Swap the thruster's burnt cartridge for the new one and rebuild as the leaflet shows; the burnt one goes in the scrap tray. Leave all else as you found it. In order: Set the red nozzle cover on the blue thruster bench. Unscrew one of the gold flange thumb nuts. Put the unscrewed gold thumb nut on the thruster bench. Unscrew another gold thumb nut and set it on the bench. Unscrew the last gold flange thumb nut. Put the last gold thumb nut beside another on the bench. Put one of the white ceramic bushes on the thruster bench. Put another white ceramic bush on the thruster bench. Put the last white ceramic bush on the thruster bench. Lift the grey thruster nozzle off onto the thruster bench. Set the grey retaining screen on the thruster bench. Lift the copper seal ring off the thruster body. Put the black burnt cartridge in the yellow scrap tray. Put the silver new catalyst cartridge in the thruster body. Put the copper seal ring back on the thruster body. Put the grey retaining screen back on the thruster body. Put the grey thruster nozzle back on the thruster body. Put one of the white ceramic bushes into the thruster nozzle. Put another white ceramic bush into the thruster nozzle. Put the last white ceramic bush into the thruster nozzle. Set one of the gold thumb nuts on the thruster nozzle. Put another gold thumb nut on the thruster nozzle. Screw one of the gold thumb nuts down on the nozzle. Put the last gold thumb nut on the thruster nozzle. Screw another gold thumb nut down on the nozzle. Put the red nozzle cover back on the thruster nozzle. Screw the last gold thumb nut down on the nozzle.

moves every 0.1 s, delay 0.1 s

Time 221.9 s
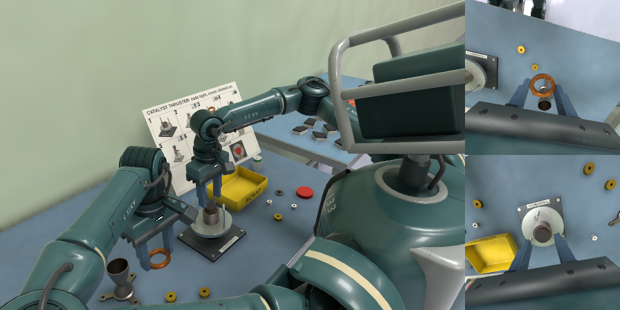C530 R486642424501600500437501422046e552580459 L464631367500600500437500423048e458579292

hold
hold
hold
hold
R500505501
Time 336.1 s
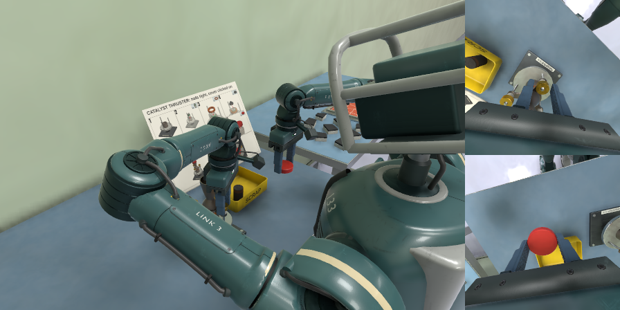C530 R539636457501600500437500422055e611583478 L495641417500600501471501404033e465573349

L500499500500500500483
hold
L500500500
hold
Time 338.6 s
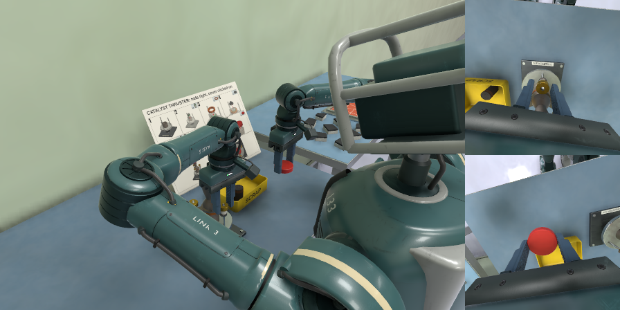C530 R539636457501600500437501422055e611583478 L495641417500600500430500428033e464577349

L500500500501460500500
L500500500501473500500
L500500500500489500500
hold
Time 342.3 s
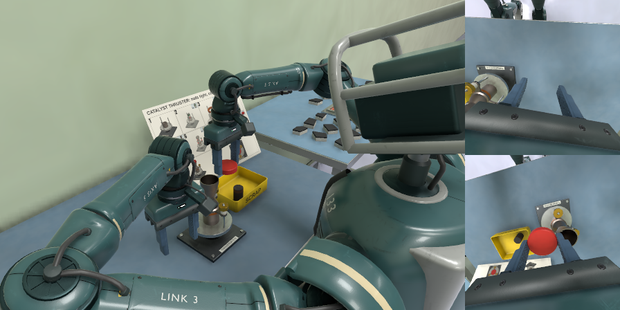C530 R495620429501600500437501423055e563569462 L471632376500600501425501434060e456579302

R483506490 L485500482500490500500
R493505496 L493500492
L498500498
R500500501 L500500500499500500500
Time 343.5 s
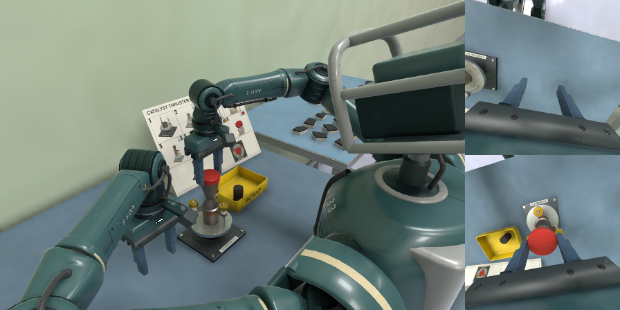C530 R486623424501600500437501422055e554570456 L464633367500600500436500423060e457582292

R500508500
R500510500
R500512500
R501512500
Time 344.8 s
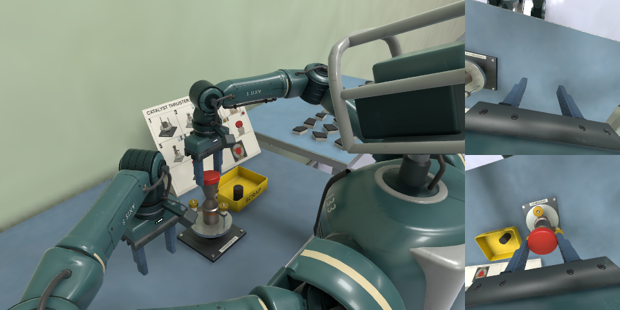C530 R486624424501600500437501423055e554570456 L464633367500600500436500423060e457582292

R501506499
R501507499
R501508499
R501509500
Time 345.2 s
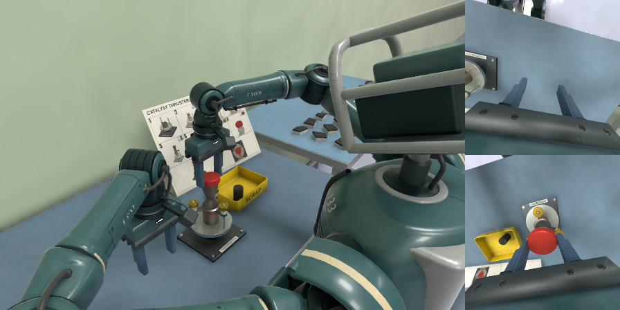C530 R486625424500600501436500423055e554571457 L464633367500600500436500423060e457582292

hold
R501507500
hold
hold
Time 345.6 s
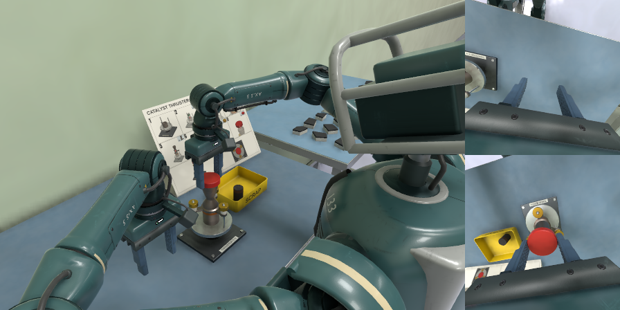C530 R486626424500600501436501423055e554571456 L464633367500600500436500423060e457582292

R500500501500500500500
hold
hold
hold
R500500500
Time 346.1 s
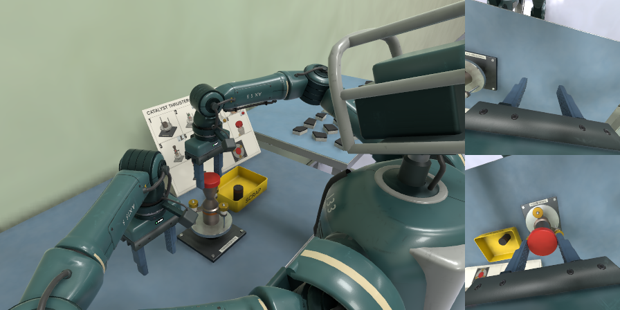C530 R486626424500600501436501423055e554571456 L464633367500600500436500423060e457582292

hold
hold
hold
R500500500500500500515
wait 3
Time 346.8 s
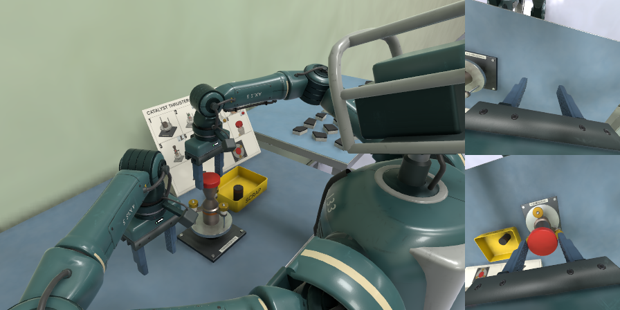C530 R486626424500600501436501423065e554571456 L464633367500600500436500423060e457582292

R500498500
R501490500499499499500
R505483502
R518484510
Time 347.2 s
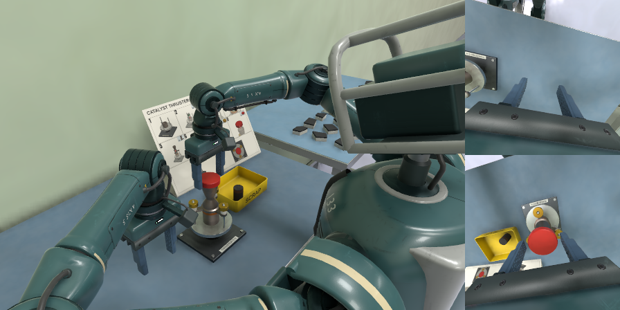C530 R487623424501600500437501422070e555570456 L464633367500600500436500423060e457582292

R532489520
R541493527
R545496529500500500491
R548498530e550502524
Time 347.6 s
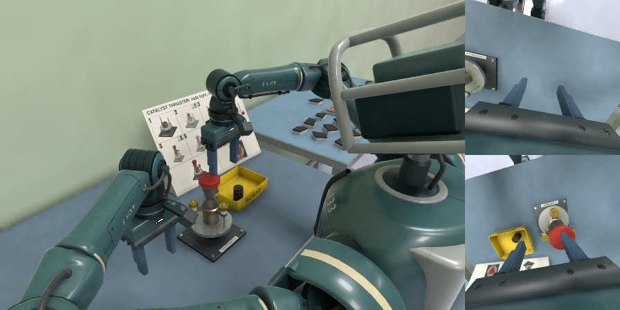C530 R498619431501600500437500422070e566569463 L464633367500600500436500423060e457582292

R547500529e550503520
R547501529e550507517
R548501530500501499500e551510514
R548501530e552511510
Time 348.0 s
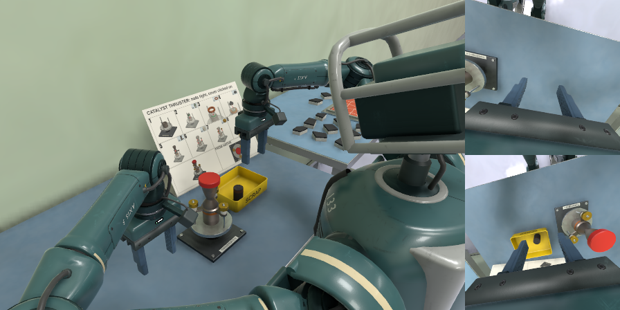C530 R518618443500600500437500422061e587571473 L464633367500600500436500423060e457582292

R545501529
R536501523
R525501516
R513501508
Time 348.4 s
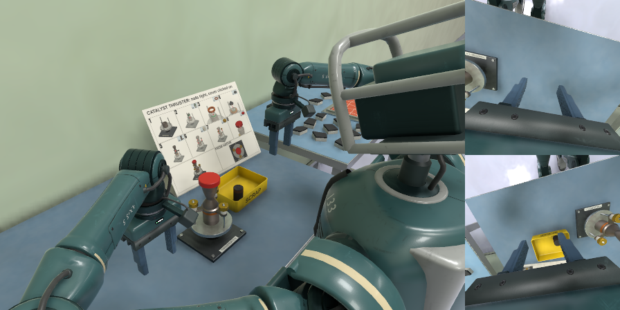C530 R537619456500600500436500423061e609577476 L464633367500600500436500423060e457582292

R504500503
hold
hold
hold
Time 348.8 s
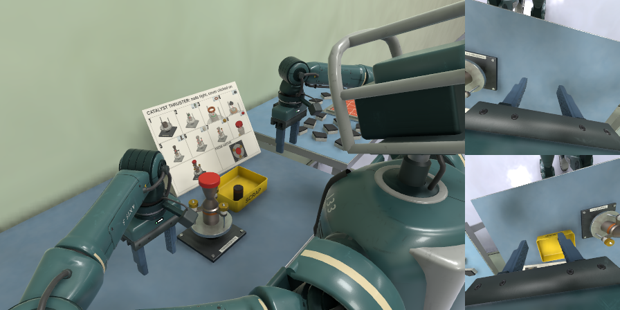C530 R539619457501600500436501423061e610577476 L464633367500600500436500423060e457582292

hold
hold
hold
hold
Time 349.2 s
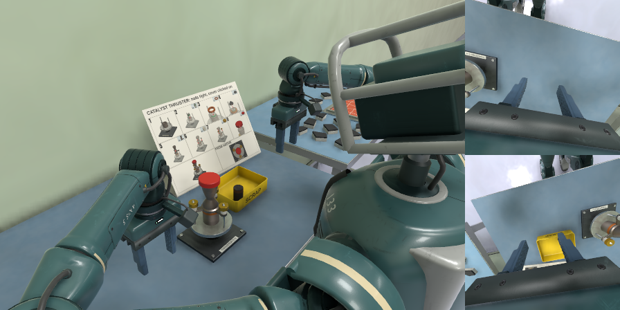C530 R539619457501600500436501423061e610577476 L464633367500600500436500423060e457582292

hold
hold
hold
hold
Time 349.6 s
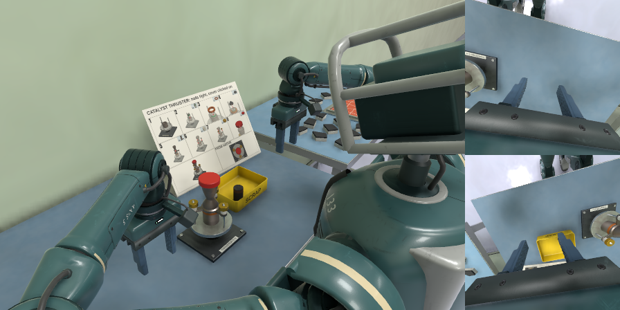C530 R539619457501600500436501423061e610577476 L464633367500600500436500423060e457582292

done
